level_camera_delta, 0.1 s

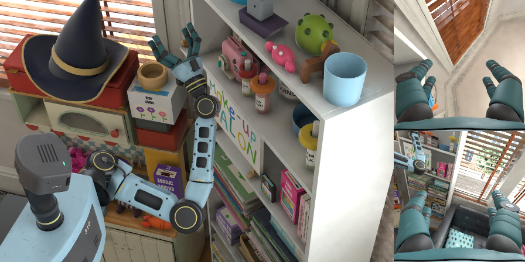R -278 1291 480, 78 11 62, 62 -26 -74, 112, tips 19 -66 131, 19 66 131, -19 66 131, -19 -66 131. L -136 1042 1370, -41 -60 68, -80 -11 -59, 95, tips 19 55 131, 19 -56 131, -19 -56 131, -19 56 131. Camera 2695, -5 72 69, 100 6 0

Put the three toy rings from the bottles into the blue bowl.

R500500500500500500500 L550491451516494541501t500500500i500499500m500499500r500501500
